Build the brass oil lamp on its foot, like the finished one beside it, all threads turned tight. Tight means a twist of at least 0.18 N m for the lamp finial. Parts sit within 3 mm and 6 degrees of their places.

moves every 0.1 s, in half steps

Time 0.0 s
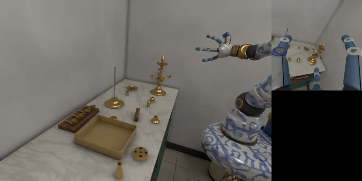C522 R604522489429507570570502572142t500418647i571541647m429541647e639496368

hold
R500494500
R500482500e500482500
R500466500e500464500
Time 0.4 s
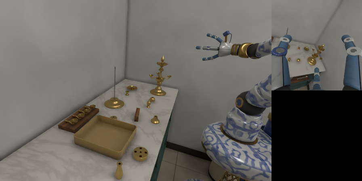C522 R604519489429507570570502572142t500418647i571541647m429541647e639495368

R500452500e500454500
R500444500e501456497
R500448500e501456497
R500454500e500456500
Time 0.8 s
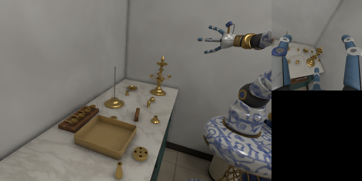C522 R604508489428507570570502572142t500418647i571541647m429541647e639486368

R500458500e500456500
R500460500e499456503
R500472500e500456504
R498486501e500474504
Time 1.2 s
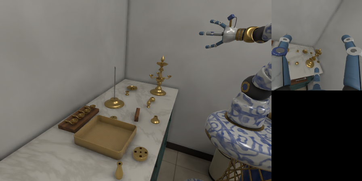C522 R604501489429507570570502572142t500418647i571541647m429541647e639476368

hold
R500500500
hold
hold
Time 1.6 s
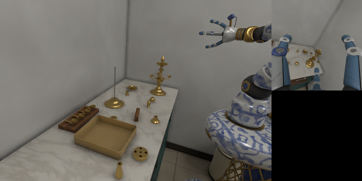C522 R604501489428507570570502572142t500418647i571541647m429541647e639475368

B501500499
B506499491
B515497475
B526494457
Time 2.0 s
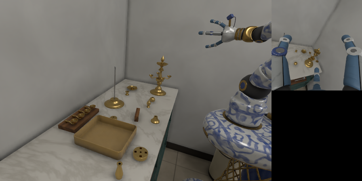C522 R604501492432507573573502568142t500418647i571541647m429541647e635475369

B535492443
B540491435
B541490432
B539490436
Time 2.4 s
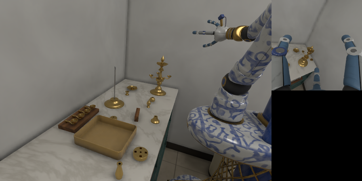C522 R603501504447507584585502553142t500418647i571541647m429541647e612475377

B534492445
B526494458
B514497476
hold
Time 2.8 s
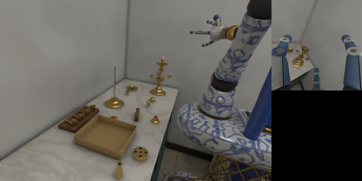C522 R604501511456507589590502544142t500418647i571541647m429541647e597475385

hold
hold
hold
hold
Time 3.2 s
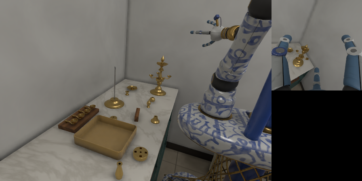C522 R604501511456507589590502544142t500418647i571541647m429541647e597475385

hold
hold
R495504503497498499500
R484518509493494495500
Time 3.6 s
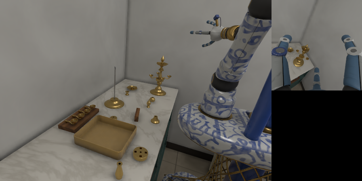C522 R604502511455508589589502545142t500418647i571541647m429541647e598475385

R468538516486486487500e525486520
R446560523477476479500e541480532
R428580524472468470500e548474549
R413598521470462462500e548470565
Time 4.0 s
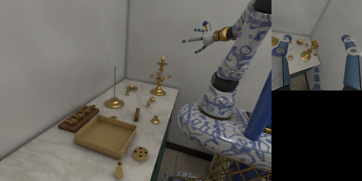C522 R591517515443531576579496561142t500418647i571541647m429541647e605471392

R402612513469456453500e544470583
R394622506472448445500e534472598
R387626499478442436500e519476613
R381622491488436433500e499484617
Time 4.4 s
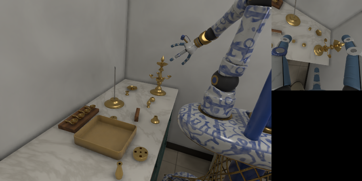C522 R568543515441568544545483588142t500418647i571541647m429541647e612465412

R374618483497430433500e474492618
R371612478507428439500e450500612
R362602469517424445500e431508598
R356594459524422452500
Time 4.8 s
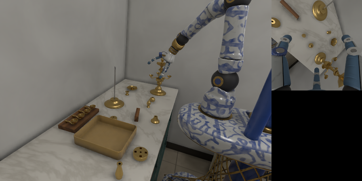C522 R540567509459589522483469593142t500418647i571541647m429541647e602465436

R355584448527424462500
R359576439527428471500
R369566429525434479500
R386556426521442488500
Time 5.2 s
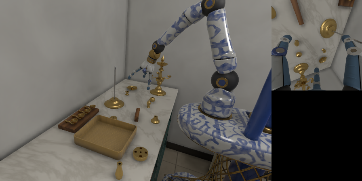C522 R512583496467592520434462565142t500418647i571541647m429541647e583471446

R408544432517452493500
R433532446511464496500
R459520463506478499500
R483508482503490501500
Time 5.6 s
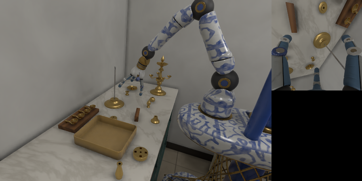C522 R499589486466592519420461545142t500418647i571541647m429541647e572475445

hold
hold
R501500502
Rt500501500i499500500m501500500
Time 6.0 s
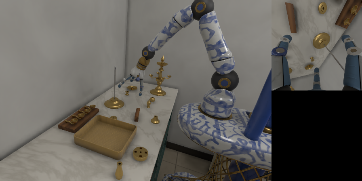C522 R499589486465592519420460545142t500418647i571541647m429541647e572475445

R491508505500504500500t500507500i494497500m506497500
R477516513500510500500t500512500i490494500m510494500
R461528520498522501500t500511500i491494500m509494500
R448538526497534504500t500508499i491495499m509495499
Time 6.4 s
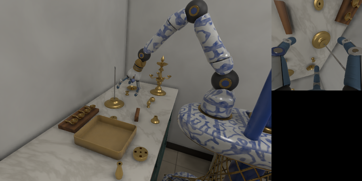C522 R493593489467592522425461554123t500431647i560535647m440535647e566479445

R441546530498548505500t500506500i491495500m509495500
R435550531501558506500t500505500i490495500m510495500
R437548530507560505500t500506500i490494500m510494500
R440544529514558504500t500507500i490494500m510494500
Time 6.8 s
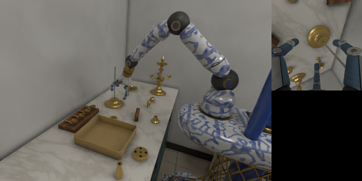C522 R480604496476591535454458578099t500438647i548528647m452528647e547492438

R449536524515548503500t500508500i490494500m510494500
R458530519515540503500t500508500i490494500m510494500
R472524516513528502500t500508500i490494500m510494500
R481518511510518501500t500508500i490494500m510494500
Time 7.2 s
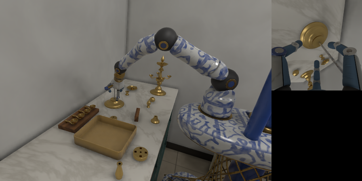C522 R473609500485587548475450583074t500449647i536521647m464521647e534509427

R490510508505510502500t500509500i489494500m511494500
R497504502503504501500t500512500i495497500m505497500
R500500500t500512500i495497500m505497500
Rt500512500
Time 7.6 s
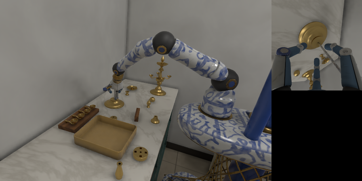C522 R472610501487586550478449583052t500463647i528516647m472516647e532513425

Rt500504499i493496498m507496498
Rt500512496i482490493m518490493
R499500503t500502500i499499500m501499500
R496508514t500508499i494497498m506497498
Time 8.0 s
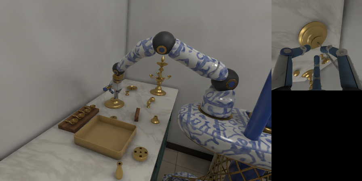C522 R472610501487586550478448583032t500471645i519511644m481511644e532513425

R494516526t500498502i509505503m491505503
R494522535
R493522536
R494520535
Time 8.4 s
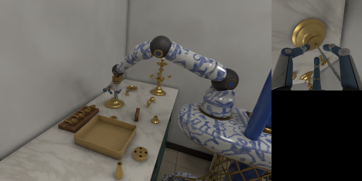C522 R470615509487586550478449583043t500470647i525515646m475515646e530518430

R497516531
R508512523
R518504513
R522500502
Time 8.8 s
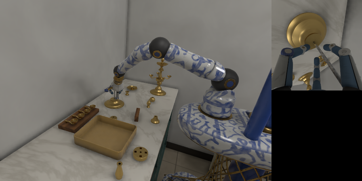C522 R472617513487586550478448583043t500470647i526515646m474515646e530519434

R520498496
R521500493
R525500491
R529500491
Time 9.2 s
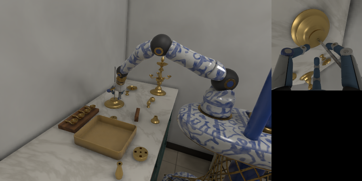C522 R477617511486586550478448583050t500470647i534520648m474515646e531516433

R533500489i493495498
R536498487i488492497
R538498486i482488496
R539498488i477486495
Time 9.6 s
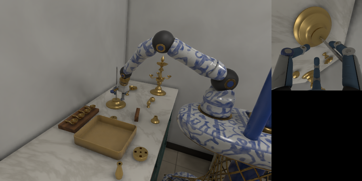C522 R482617509486586550478448583054t500470647i539522649m474515646e532512431

R537498489i476485493
R537500489i476486492
R536500487i476486492
R536500487i477487492
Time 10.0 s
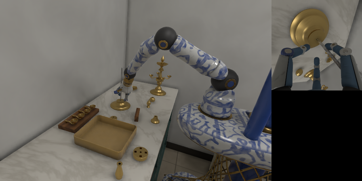C522 R489617507486586550478448583046t500470647i529516647m474515646e534508429

R539500488i480488492
R539500488i481489492
R537500489
R537500489
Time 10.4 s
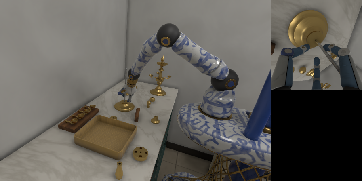C522 R495617505486586550478448583042t500470647i524514646m474515646e536505427

R537498489
R534498488i485491493
R529500491i486491493
R519500494
